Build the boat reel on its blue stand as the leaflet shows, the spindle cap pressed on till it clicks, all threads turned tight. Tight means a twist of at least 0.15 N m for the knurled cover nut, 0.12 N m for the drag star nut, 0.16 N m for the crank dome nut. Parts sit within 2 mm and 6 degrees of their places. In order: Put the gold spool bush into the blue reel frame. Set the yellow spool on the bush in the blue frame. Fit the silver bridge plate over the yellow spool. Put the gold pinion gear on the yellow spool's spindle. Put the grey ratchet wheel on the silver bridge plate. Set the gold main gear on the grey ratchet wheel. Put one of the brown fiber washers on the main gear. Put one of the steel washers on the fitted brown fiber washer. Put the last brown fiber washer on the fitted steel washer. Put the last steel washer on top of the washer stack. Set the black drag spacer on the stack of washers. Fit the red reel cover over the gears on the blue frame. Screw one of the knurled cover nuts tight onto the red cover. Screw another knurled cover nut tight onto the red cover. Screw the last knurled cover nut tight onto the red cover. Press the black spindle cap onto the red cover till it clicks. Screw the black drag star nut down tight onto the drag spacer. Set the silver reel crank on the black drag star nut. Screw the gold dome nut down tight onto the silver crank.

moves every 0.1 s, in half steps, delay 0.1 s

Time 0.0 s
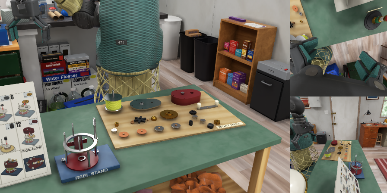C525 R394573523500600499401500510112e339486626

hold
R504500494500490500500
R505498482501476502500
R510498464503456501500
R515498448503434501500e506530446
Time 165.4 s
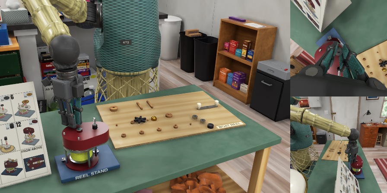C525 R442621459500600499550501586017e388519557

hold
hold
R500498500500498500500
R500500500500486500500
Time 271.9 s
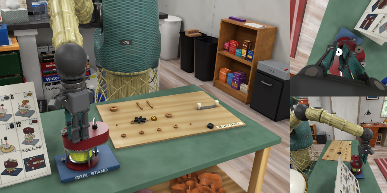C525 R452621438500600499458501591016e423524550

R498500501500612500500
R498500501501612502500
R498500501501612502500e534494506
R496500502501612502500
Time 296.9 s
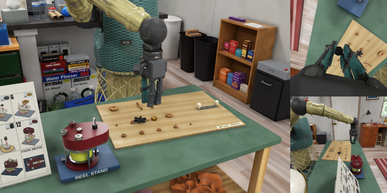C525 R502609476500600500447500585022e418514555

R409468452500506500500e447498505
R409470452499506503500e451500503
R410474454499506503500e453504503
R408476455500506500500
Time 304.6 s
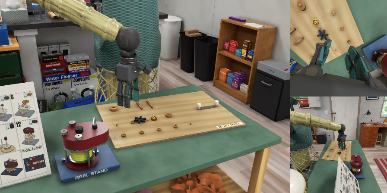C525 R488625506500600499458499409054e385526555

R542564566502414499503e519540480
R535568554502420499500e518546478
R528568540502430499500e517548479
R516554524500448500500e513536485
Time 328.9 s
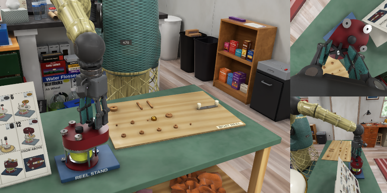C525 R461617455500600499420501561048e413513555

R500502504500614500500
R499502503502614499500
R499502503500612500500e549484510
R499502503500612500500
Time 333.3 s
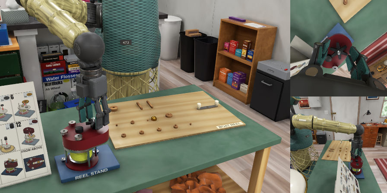C525 R461618455500600500590500456059e390536549

R500500500500462500500
R501500502500484500500
hold
hold
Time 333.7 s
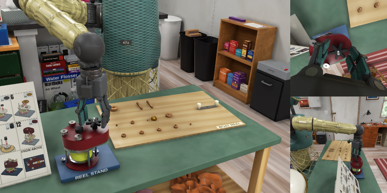C525 R461618455500600500598500480059e390537549

R500498500500500500479
hold
hold
hold
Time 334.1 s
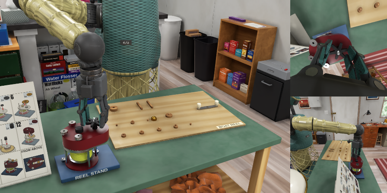C525 R461618455500600500598500480048e390537549

R501500502500522500500
R501500502500564500500e504490503
R501500502500596500500
R500500500500606500500e512478506
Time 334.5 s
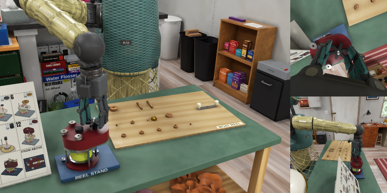C525 R461618455500600499592500460048e390536550

R501500502500608500500
R499500503500610500500e512478506
R499500503500610500500
R499500503500610500500
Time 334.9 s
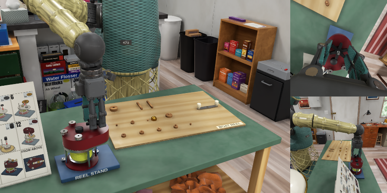C525 R461618455500600499535499406048e393531550

R499500503500608500500e516476506
R499500503500608500500
R499500503500610500500
R499500503500610500500e524472509
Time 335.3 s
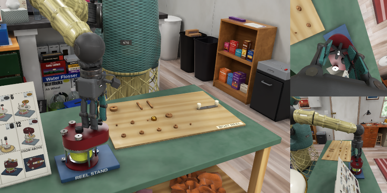C525 R461618455500600499448500415048e399524552

R500500504500610500500
R498500505500610500500e528472507
R498502505501608502500
R500502504501608502500e535474508
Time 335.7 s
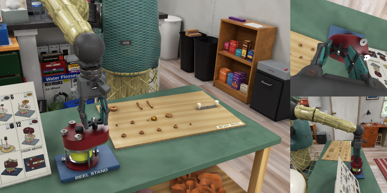C525 R461618455500600499405500470048e403520553

R500502504503608501500
R500502504502610499500
R500502504500610500500e540476510
R500502504502610499500
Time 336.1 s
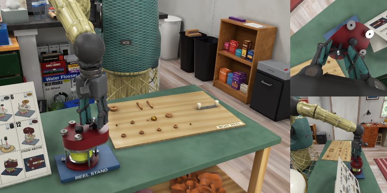C525 R461618455500600499412501548048e411514555

R500502504502608499500
R500502504500608500500e544480508
R500502504500608500500
R499502503502610499500
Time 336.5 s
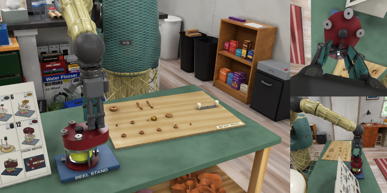C525 R461618455500600499473501596048e420510557

R499502503502610499500e552486511
R499502503501610502500
R499502503501602502500e549492510
R499502503501584502500
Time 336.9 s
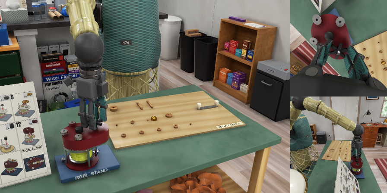C525 R461618455500600499560501580048e433506560

R498500501503560501500
R498500501503530501500
R498500501500508500500
hold
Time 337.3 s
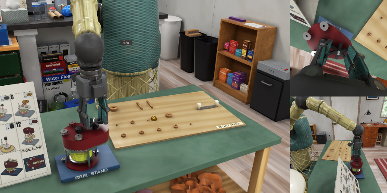C525 R461618455500600499584501554048e437506561

hold
R500500500
hold
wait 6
R500500500500500500511
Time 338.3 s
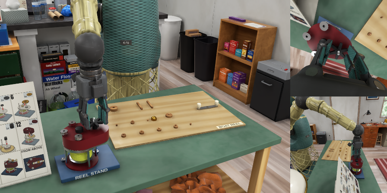C525 R461618455500600499584501554048e437506561

hold
hold
hold
R501500502500498500500
R501500502500484500500
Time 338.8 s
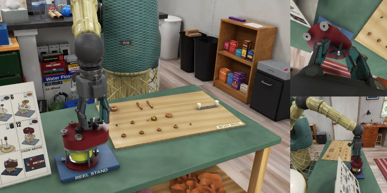C525 R461618455500600499584501554059e437506561

R498502501500466500500
R498502501500436500500
R500500500500410500500e452510487
R502500499500396500500
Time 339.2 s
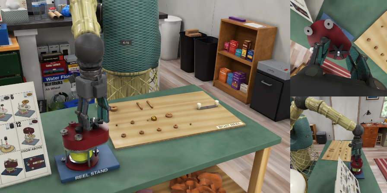C525 R461618455500600499560501580059e431507559

R500500500500396500500
R501498502500396500500
R501498502500394500500e450516488
R500500500500396500500
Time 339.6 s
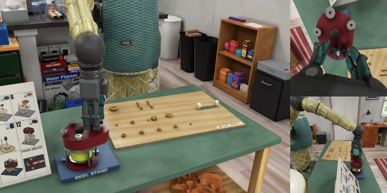C525 R461618455500600499486501599059e421509557

R500500500500396500500e453522489
R502498499500396500500
R500498500500396500500
R500500500500396500500e460524490
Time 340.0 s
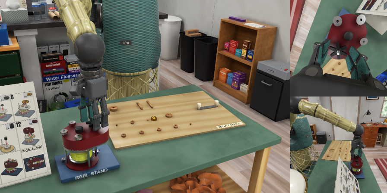C525 R461618455500600499427500568059e414513556

R501500502500396500500
R501500502500396500500e463526491
R503500501500394500500
R500500500500394500500
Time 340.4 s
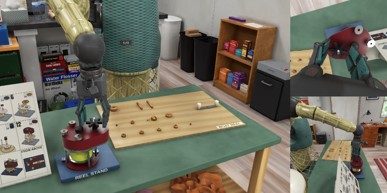C525 R461618455500600499400500497059e406518554

R500500500500396500500e467528491
R500500500500396500500
R502500499500396500500
R503500501500396500500e475528494
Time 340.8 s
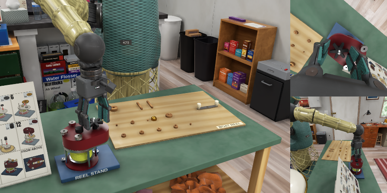C525 R461618455500600499432499427059e399523552

R503498501500400500500
R498500501500424500500
R500500500500450500500
R503500501500476500500
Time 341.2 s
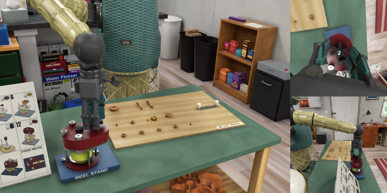C525 R461618455500600499494499400059e395528551

hold
hold
R500500500500500500479
hold
